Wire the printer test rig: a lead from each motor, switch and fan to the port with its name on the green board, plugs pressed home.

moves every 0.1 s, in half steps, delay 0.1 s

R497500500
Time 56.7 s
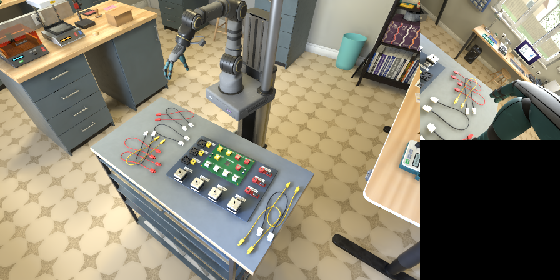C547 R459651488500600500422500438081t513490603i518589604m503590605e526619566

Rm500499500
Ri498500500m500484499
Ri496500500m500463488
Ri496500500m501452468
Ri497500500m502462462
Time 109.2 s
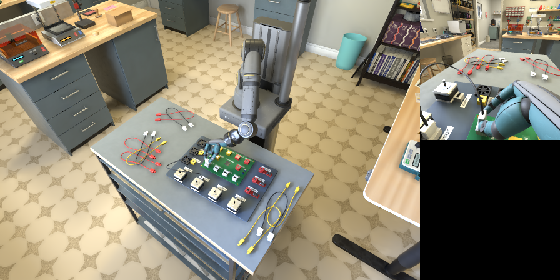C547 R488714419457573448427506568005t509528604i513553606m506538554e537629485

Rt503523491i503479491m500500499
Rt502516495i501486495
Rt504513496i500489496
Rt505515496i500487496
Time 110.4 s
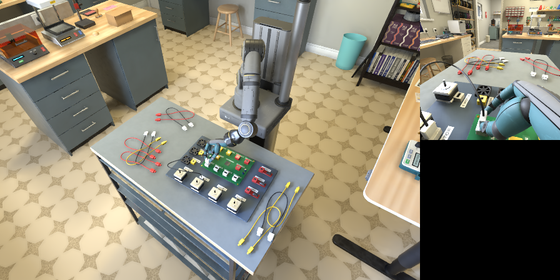C547 R488714419456573448427506568004t507528604i513552605m506538552e537629485

R502502496
R499504496
R495504497499500498500
R493504498
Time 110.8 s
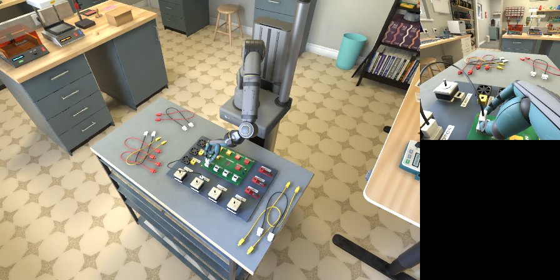C547 R488714418456573448427505568004t508528604i513552605m506538552e537629484

R493504501
R493504503
R494502505
R495502507
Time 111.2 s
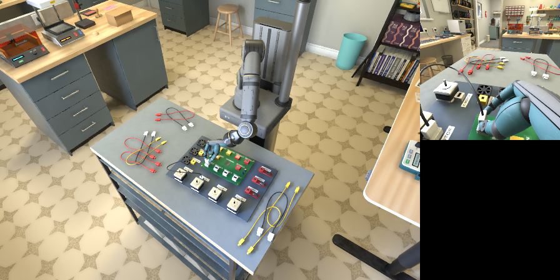C547 R488715418457573447427506568004t509528604i513552605m506538552e537629485

R498504507
R499504506
R501502502t503525490
R502502499
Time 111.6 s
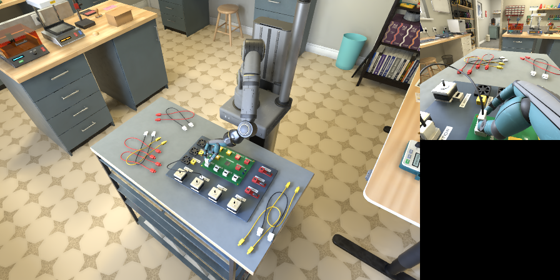C547 R488715419457573447427506568004t510528604i513552605m506538552e537629485

R503502497
R502502496
R501504494
R496504495
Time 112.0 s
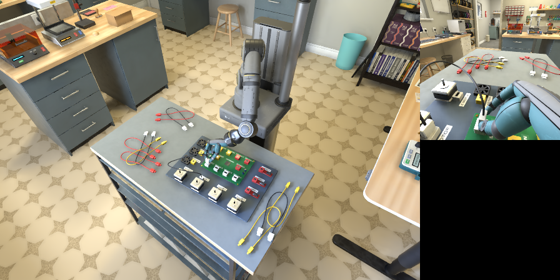C547 R488715419457573448427506569004t509528604i513552605m506538552e537629485

hold
R496502498
R496504498
hold
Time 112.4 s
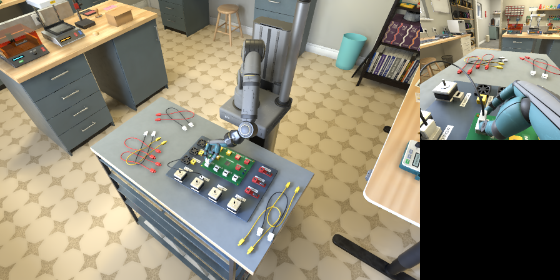C547 R488715419457573448427506569004t508528604i513552605m506538552e537629485

R497504500
hold
hold
R496504498500498500500
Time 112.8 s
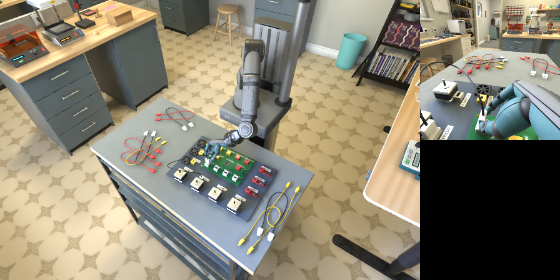C547 R488715419457573447427506568004t508528604i513552605m506538552e537629485

R496506498499496498500
hold
R496508498499496498500
R497508497502494499500
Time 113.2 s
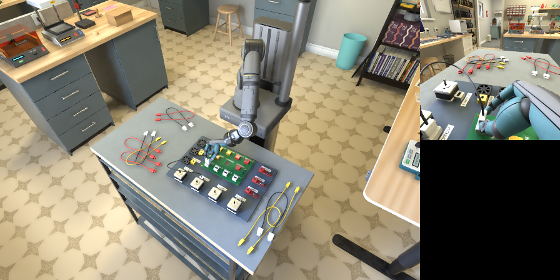C547 R488715419458573446426507567004t508528604i513552605m506538552e537629485

R497510497503494500500
hold
R497508497
hold
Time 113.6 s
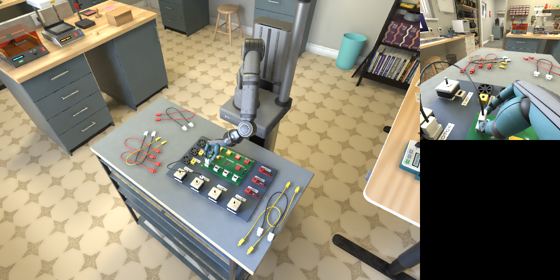C547 R488715419459573446424506565004t509528604i513551605m506538552e537629485

hold
R497506497500502500500
hold
R497506497500504500500
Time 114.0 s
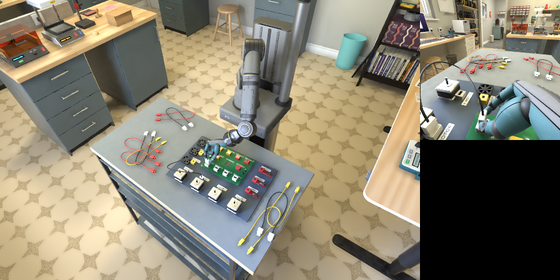C547 R488715419458573446425506566004t509528604i513551605m506538552e537629485

R497506497502504499500
R497504497502504499500
R497504497502504499500
hold
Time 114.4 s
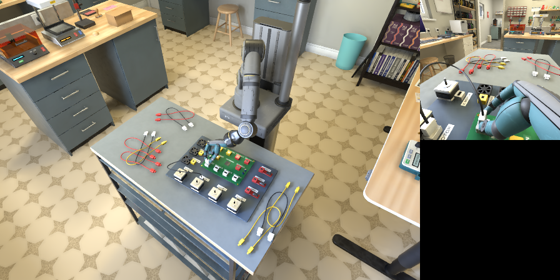C547 R488715418457573447426506567004t508528604i513551605m506538552e537629485

hold
hold
Rt504523491i503481493
Rt504521492i503483494
Rt504519493i503485495
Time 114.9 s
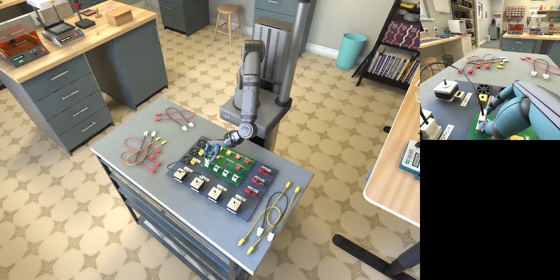C547 R488715418457574448427505568004t508528604i513552605m506538552e537630484

R497502500t504518494i503485495
Rt503517494i502486495
R497500500t503516494
R497496500t503516495
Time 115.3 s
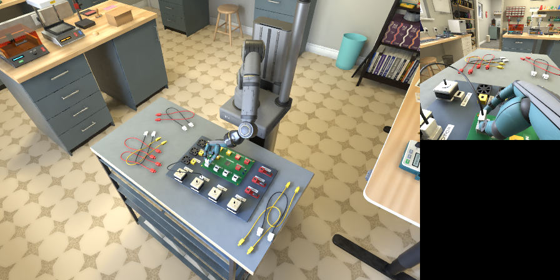C547 R488715418457574448427505568004t508528604i514552605m506538552e537629484

R497492500i502487496
R497488500t503513496i501489497
R499484498t503509497i501493498
R500484500t503507498i500494498m500500501
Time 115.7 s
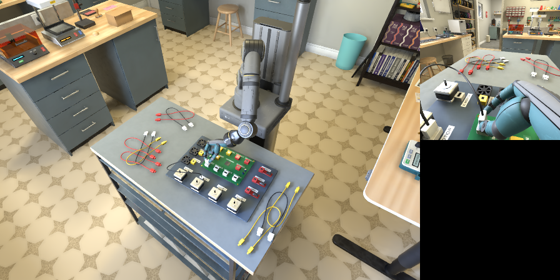C547 R488714418457574448427505568004t508528604i513553606m506538552e537629485

R500486500
R498492501m500500502
hold
hold
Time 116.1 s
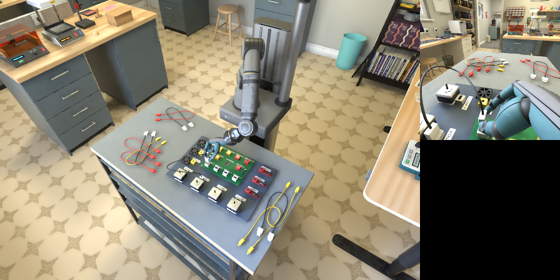C547 R488712418457574448427505568005t509528604i513554605m506538554e537628486

R498504501497500500500
R500508503496498501500
R500510503494496502500
R498512504
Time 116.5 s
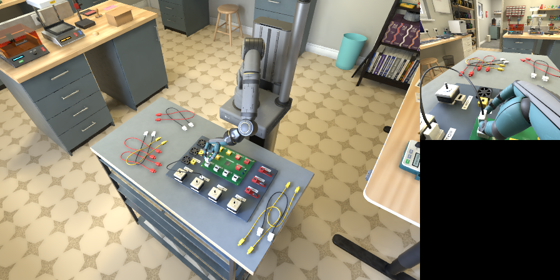C547 R488713418457573447427506568005t509528604i513554605m506538554e537628486

R497510503
R498510501
hold
R500504500
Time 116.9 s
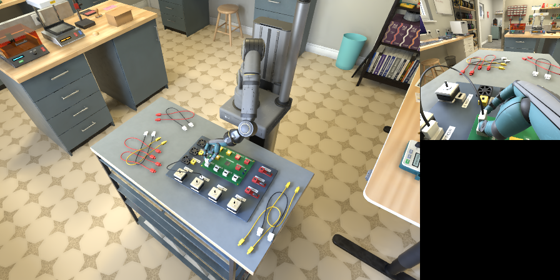C547 R488714419457572445426507567005t509528604i513554605m506538554e537629486

hold
hold
R497502500t501508498i502491498
Rt501509497i502490497m500500499
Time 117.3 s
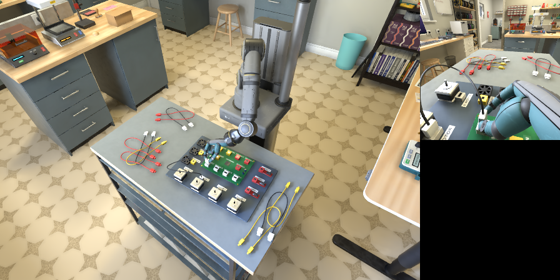C547 R488714419457572445426507567005t509528604i513554605m506538554e537629486

Rt501511497i502488497
Rt501512496
Rt501514496i501487496
Rt502518494i502483494
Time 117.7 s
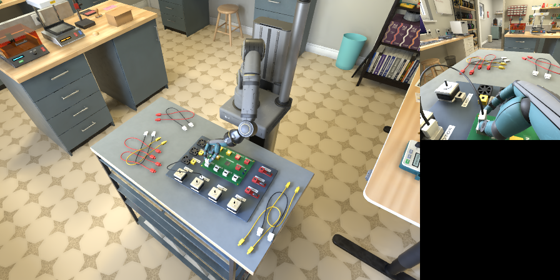C547 R488715419457572445426507567005t509528604i513553605m506538553e537629486

Rt504523491i504477490
Rt504524490
Ri504476489
hold
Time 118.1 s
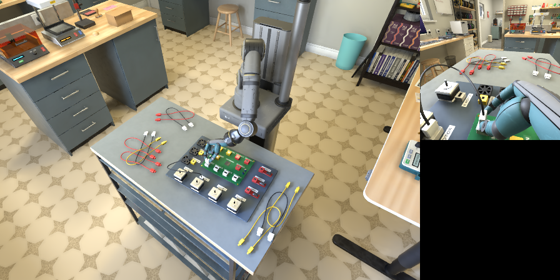C547 R488715419457572445426507567004t508529604i513552605m506538553e537629486

hold
Ri502478490
hold
Rt508524490
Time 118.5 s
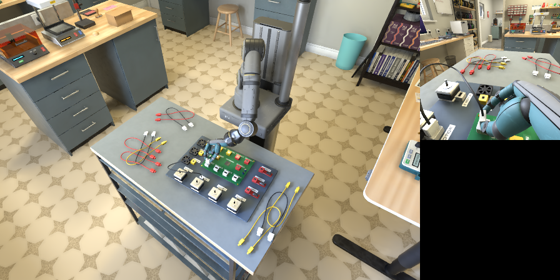C547 R488714418457572445426507567003t506529604i515551605m506538553e537629486

R499504498
R500504497
R502502496
R502502496
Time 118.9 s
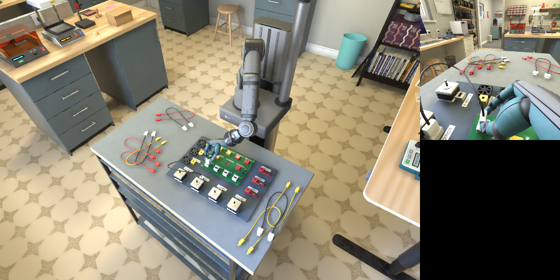C547 R488714418457572445426507567004t507528604i513551605m506538553e537629486

R499504496
R496504495
R493504498
R492502499
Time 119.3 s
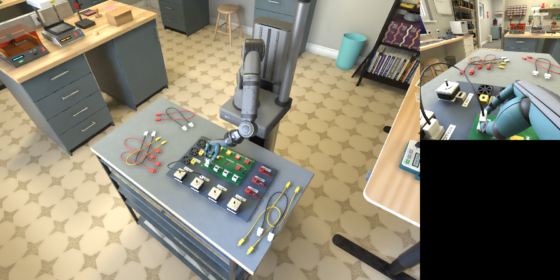C547 R488714418457572445426506567004t507528604i513552605m506538553e537629485

R491504502
R493502503
R495502507
R495502507
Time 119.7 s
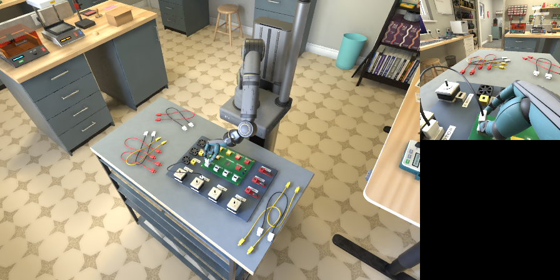C547 R488715418457572445426507566004t507528604i513551605m506538553e537629485

R498504507
R501502504
R501502502
R502502499
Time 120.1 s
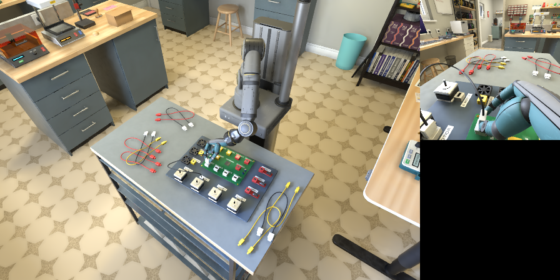C547 R488715419457572445426507566004t508528604i513551605m506538553e537628486

R502504496
R501504494
R498502494
R496502495
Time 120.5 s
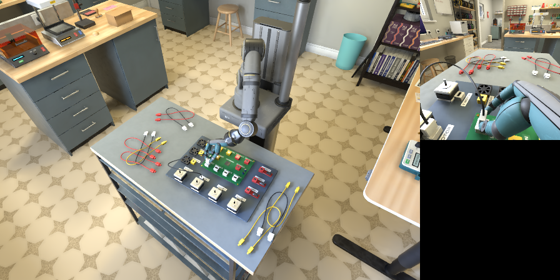C547 R488715419457572445426506567004t508528604i513552605m506538553e537629485

R496504498
hold
R497504500
hold
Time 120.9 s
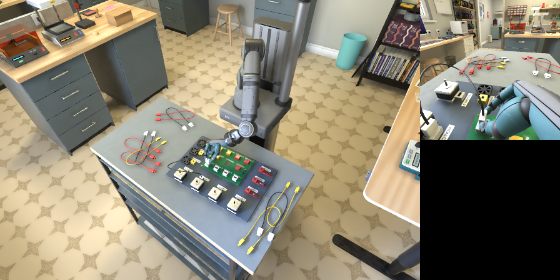C547 R488715419457572445426507567004t508528604i513552605m506538553e537629485

hold
R496504498500498500500
R496504498500496500500
R496506498500496500500
R496508498501496502500
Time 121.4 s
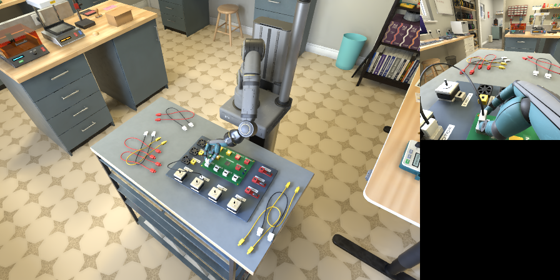C547 R488715419457572445425506566004t508528604i513552605m506538553e537629486

R496508495501496502500
R496508495503494503500
hold
hold
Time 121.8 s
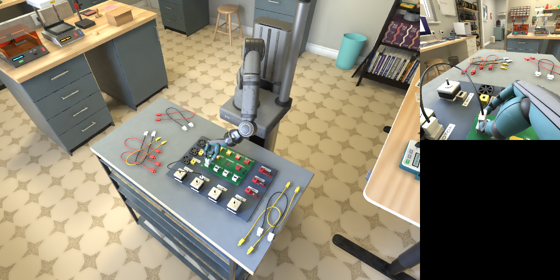C547 R488715418458571444423505564004t509528604i513552605m506538553e537629486

hold
hold
R497508500499500498500
R497508500496500498500
R496508501493500498500
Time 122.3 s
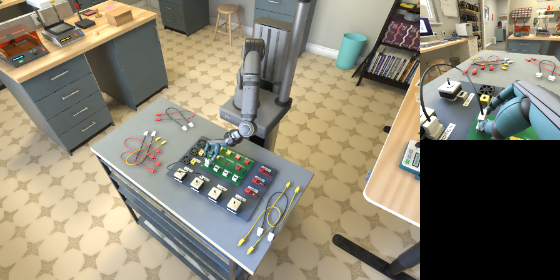C547 R488715419458571444423505563004t509528604i513552605m506538553e537629486

R496506498493502498500
R496506498496514498500
R497506497499524498500
R497508497500510500500
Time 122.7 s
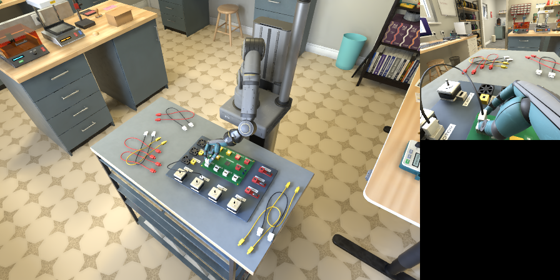C547 R488715419456569443426508566004t509528604i513551605m506538553e537629485

R496508498500486500500
R493506501500466500500
R493506501500464500500
R496506498500486500500
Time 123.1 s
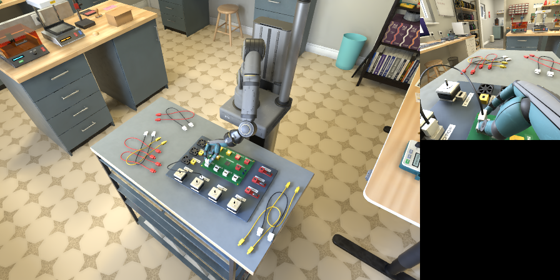C547 R488716419461569439421508560004t509528604i513552605m506538553e537627488

R499506498502510499500
R499506496502518499500
Rt502526489i504479491
R497506497500504500500
